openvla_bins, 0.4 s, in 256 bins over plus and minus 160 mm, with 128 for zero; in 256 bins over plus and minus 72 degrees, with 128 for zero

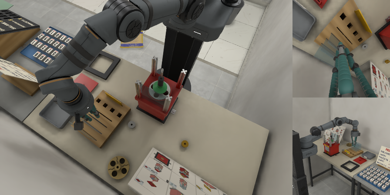R -230 77 674, 1 41 91, 57 -75 33, 24. Base. Camera 754, -1 -41 -91

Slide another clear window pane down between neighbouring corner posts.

128 128 128 128 128 128 0 128 128 128
